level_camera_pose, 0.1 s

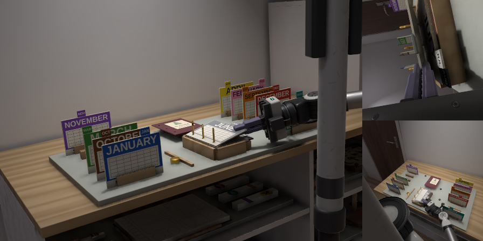R 127 347 1166, -97 19 -13, 18 98 10, 2. Base. Camera 418, -2 26 97, 100 8 0
R532587541403519487518598510002 B500500500

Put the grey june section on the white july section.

R532587541403519486518598510013
